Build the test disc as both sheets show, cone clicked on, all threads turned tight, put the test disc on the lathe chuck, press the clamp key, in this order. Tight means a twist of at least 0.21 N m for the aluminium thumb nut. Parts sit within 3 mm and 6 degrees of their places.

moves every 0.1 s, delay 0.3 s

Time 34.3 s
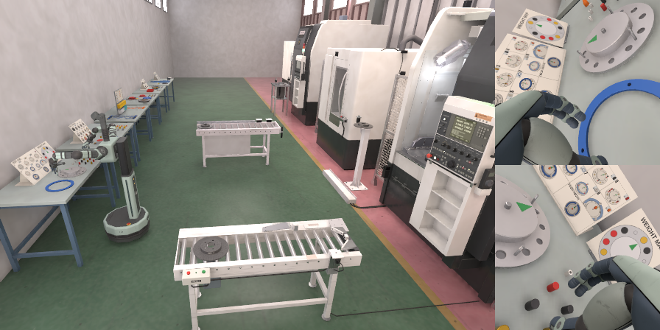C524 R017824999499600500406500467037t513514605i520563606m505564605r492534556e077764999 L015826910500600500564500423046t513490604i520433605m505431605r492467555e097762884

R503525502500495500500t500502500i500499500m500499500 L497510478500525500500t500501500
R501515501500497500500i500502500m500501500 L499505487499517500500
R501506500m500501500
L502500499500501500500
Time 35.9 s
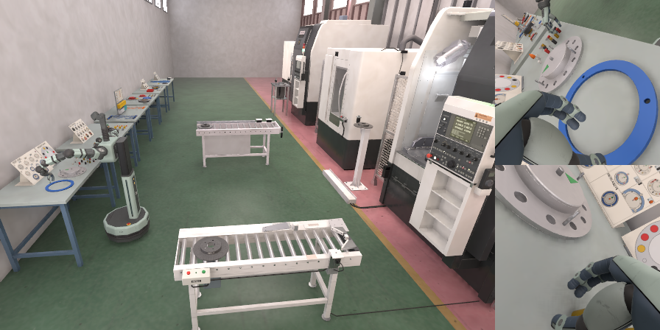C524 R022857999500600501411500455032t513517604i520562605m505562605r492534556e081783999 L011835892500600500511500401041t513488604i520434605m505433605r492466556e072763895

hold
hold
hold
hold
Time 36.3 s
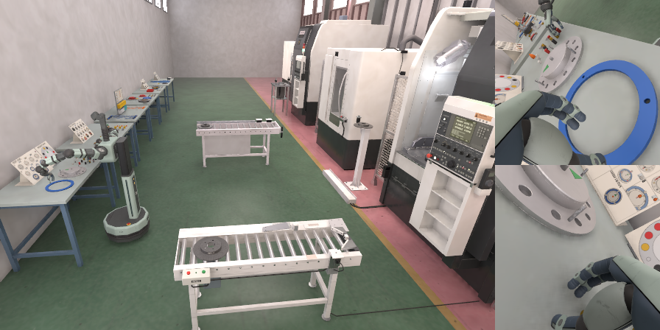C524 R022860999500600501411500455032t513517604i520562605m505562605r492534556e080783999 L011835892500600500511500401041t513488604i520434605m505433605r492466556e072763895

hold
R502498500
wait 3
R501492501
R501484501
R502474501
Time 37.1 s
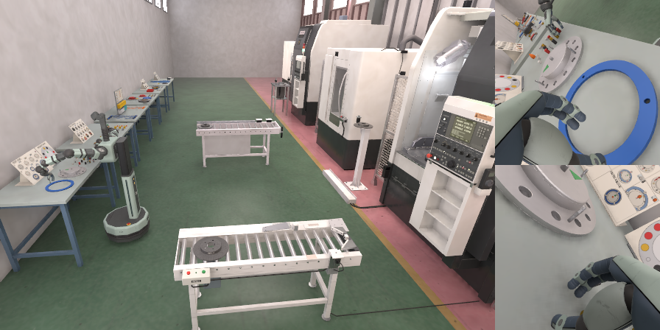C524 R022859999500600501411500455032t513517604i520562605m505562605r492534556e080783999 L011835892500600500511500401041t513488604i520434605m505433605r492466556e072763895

R502467501
R502470501
R502478500
R501488500
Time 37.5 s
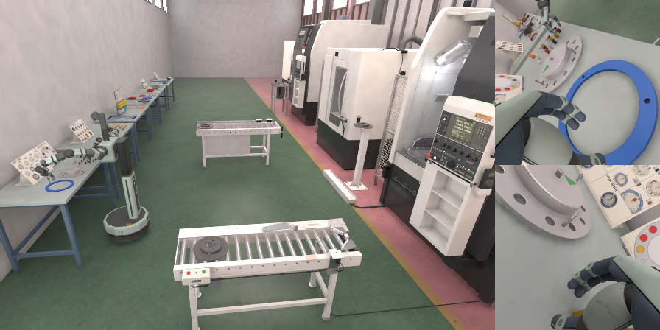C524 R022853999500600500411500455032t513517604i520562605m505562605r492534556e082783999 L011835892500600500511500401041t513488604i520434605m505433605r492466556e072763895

hold
hold
hold
hold
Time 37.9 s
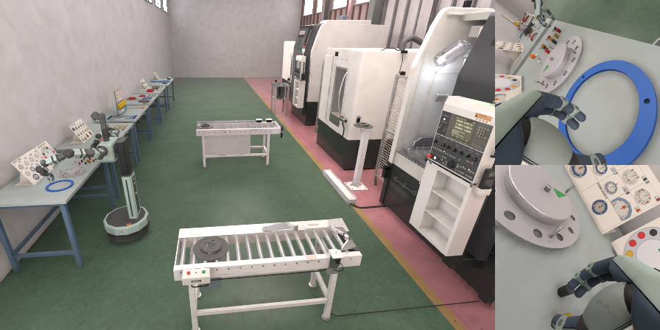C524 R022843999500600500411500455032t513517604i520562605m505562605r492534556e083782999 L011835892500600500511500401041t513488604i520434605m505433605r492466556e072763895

R500493504t500498500i500502500m500502500
R498486507t500494500i500505500m500506500
R496480510t500491500i500509500m500509500
R496478511500501500500t500490500i500509500m500509500
R497481510i500507500
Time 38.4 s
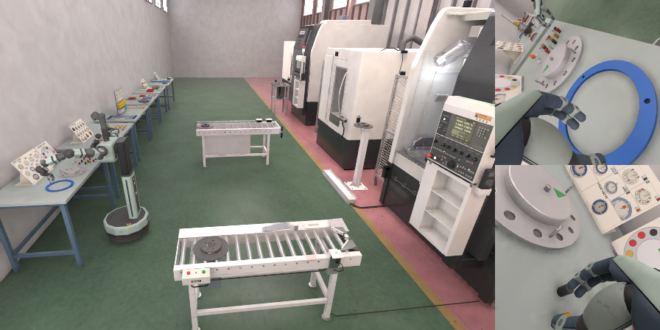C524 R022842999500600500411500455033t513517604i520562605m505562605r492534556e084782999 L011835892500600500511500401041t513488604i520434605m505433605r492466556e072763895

R498486507
R499492504
Rm500501500
hold
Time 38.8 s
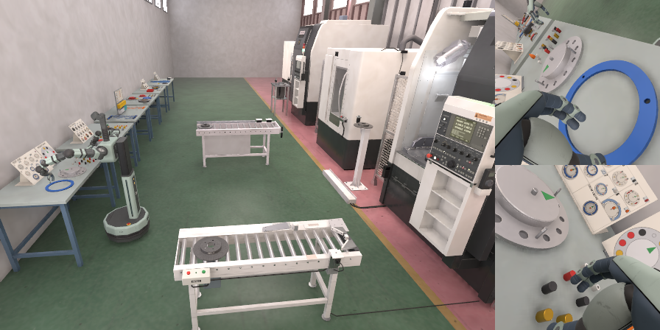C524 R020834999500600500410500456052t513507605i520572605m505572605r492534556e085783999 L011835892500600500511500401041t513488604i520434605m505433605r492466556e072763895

hold
R494504503499497500500t500504500i500496500m500496500
R487510505499495500500t500508500i500492500m500493500
R484517507500494500500t500511500i500489500m500490500
R485522506500495500500t500505500i500497500m500498500
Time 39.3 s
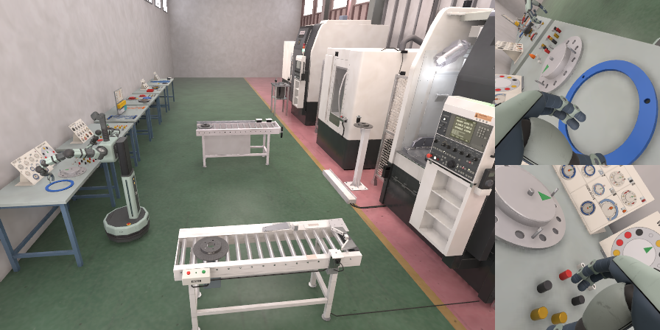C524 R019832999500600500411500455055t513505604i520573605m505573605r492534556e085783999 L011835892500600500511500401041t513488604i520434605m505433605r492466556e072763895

R491528504500497501500t501517497i499492499m500492498r500500498
R498533502t500499500i500498500m500498500r500499500
R501532500t500501500m500497500
R501528500500500500500t500508498i500495499m500495499r500500499
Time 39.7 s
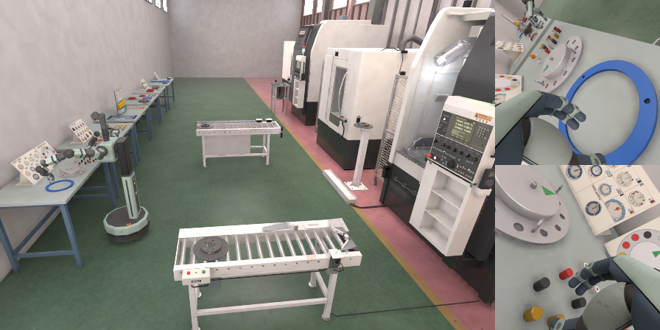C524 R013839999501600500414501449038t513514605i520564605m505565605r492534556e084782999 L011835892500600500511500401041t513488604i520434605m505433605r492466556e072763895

R501523500t500499500i501500500m500499500r500501500
R501518500m500500501
R501513500i500503501r500500501
R502509500t500497501
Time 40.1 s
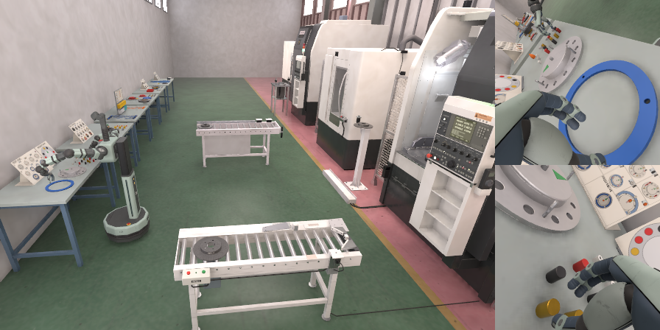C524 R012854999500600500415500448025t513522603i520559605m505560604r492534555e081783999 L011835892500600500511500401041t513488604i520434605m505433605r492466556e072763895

hold
R501500500
hold
hold
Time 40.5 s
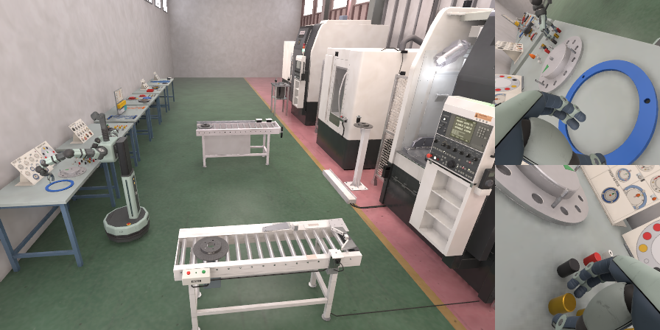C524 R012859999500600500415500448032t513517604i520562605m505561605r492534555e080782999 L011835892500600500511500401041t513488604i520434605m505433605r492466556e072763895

R501500501t500503500i500498500m500498500
R501501502t500506500i500495500m500494500
Rt500509500i500491500m500491500
Rt500505500i500489500m500494500
Rt500504500i500494500m500494500
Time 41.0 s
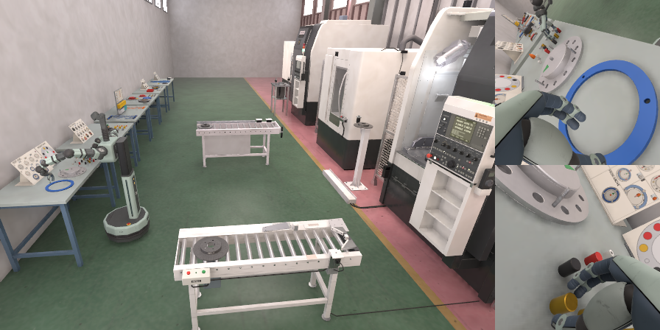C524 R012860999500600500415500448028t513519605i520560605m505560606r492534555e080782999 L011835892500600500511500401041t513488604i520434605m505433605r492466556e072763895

Rt500505500i500499500m500496500
Rt501507498i500497499m500497499
Rt501514495i499493497m500495497r500500497
R501496500i499492497
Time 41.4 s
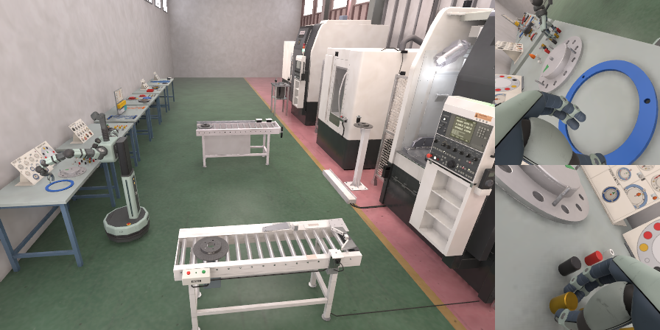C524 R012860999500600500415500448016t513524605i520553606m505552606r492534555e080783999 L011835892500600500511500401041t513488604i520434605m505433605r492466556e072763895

R501491500m500495497
R502482500t502513496i498491497m500494497r500500498
R502474500i498491498r500500498
R499465496500499500500t502514496m499493498r500500498
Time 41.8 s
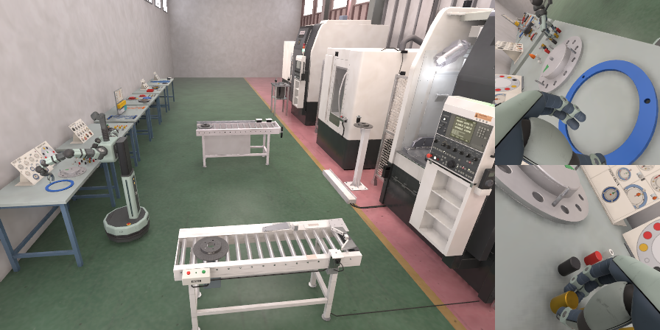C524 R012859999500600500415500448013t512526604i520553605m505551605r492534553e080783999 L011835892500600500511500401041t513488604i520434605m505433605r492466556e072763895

R494461489500498500500t502516495i499490497m499493497r500500498
R483470473500498500500t502518494i498489496m499492497r500500498e468462485
R474483457500497500500t503519493i498488496r500500498e450454472
R469493447500496499500r500501498e442460461
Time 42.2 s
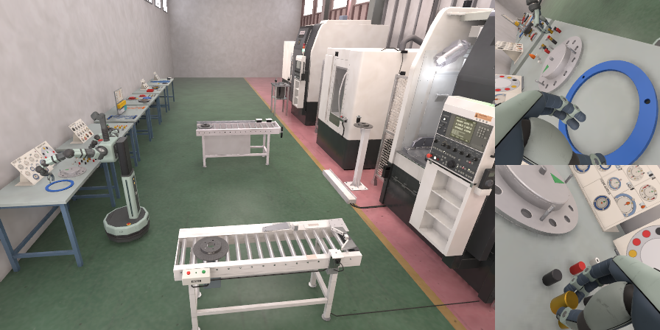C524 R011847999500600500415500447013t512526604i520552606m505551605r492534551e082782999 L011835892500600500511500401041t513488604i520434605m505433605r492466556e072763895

R468497445500497500500
R468499446500497501500
R469498447499497501500
R469498447499497500500r500501499
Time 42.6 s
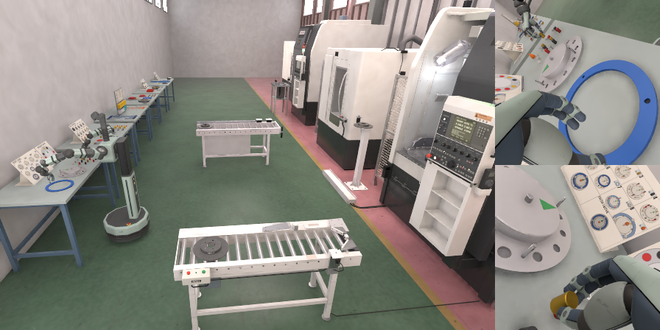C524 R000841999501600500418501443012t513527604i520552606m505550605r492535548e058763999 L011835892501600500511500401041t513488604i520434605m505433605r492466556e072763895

R468499447500497500500
R468499447500497501500e469506447
R468499448499497501500
R471501453499497501500
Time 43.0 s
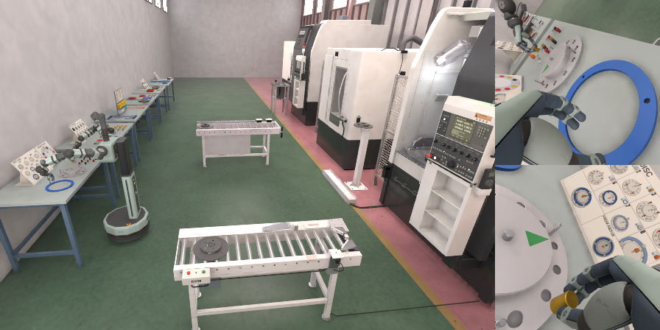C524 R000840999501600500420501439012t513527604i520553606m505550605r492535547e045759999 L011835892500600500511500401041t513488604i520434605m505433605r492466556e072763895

R476503460500497501500
R483512473500497501500
R490520485
R496521495
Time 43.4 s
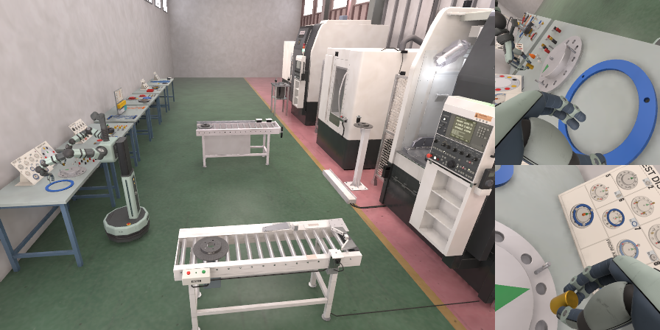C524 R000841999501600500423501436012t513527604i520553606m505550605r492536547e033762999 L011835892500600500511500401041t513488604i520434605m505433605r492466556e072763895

R500515500
R501507502
hold
hold
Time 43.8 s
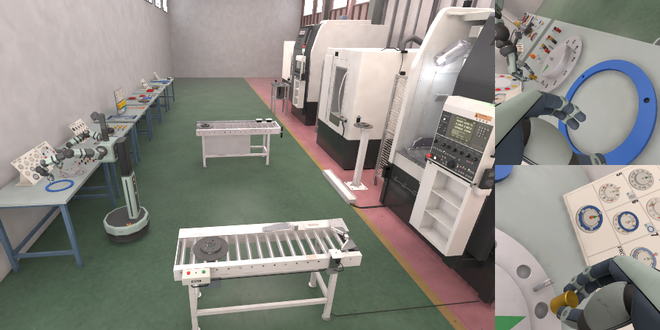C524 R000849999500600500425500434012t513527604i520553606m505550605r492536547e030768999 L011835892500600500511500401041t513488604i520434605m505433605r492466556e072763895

Ri498487495
hold
R502500502
hold
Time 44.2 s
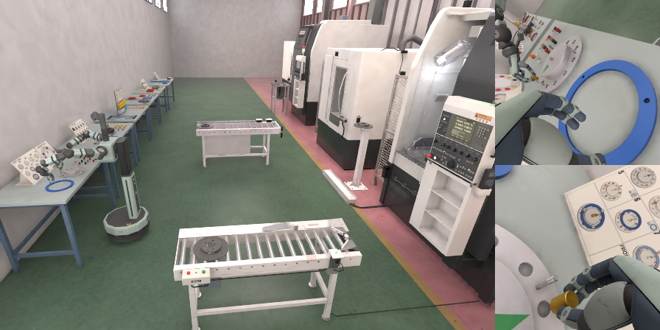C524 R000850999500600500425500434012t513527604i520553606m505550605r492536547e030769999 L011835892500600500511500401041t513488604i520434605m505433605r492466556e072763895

R501499502
hold
hold
hold
R501503501
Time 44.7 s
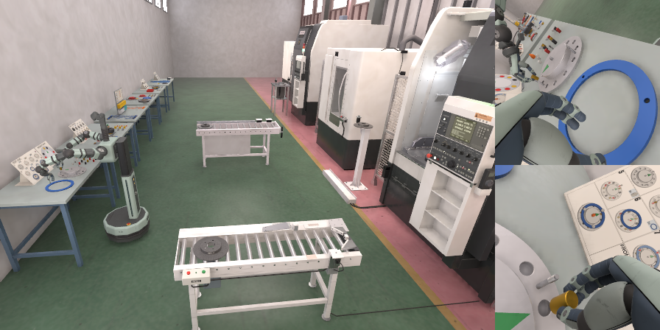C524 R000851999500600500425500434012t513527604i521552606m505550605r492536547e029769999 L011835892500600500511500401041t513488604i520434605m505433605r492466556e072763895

R501507501
R501511500
R501512500
R501511501
R501509502
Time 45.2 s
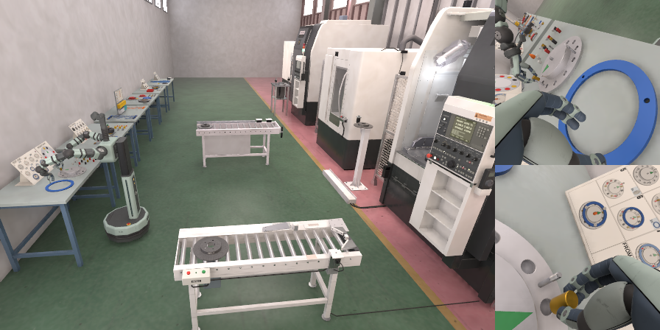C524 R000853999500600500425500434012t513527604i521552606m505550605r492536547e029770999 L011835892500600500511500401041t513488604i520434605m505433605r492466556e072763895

R501507501
R501505501
Ri497486495m500494498
hold
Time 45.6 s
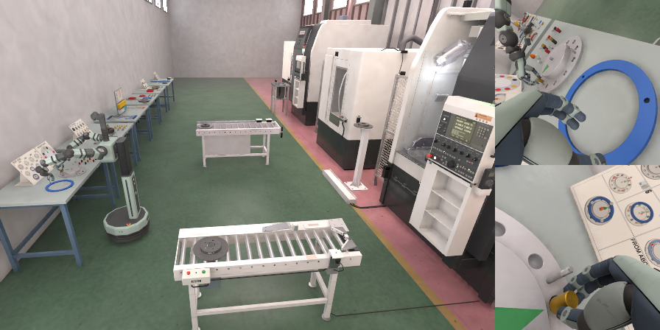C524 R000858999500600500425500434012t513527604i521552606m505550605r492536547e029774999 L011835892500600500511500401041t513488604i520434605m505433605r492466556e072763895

hold
R501500501t501509498i499493498m500497499
Rt500499500i501500500m500500499
Rm500501500
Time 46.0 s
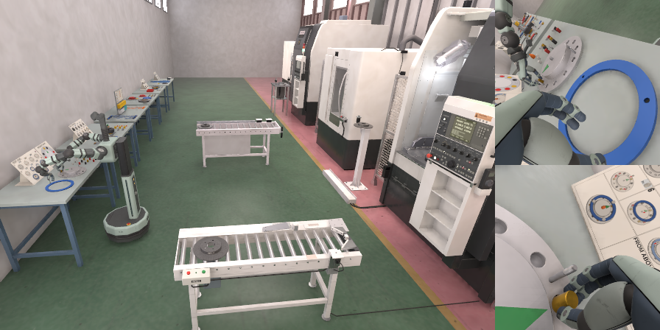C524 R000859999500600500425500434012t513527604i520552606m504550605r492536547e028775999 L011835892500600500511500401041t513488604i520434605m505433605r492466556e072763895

Ri500501500
Rt500500499i499501500m500501500
R501498501t500499500i499501500m500502500
R501494501t500495500i499505500m500506500
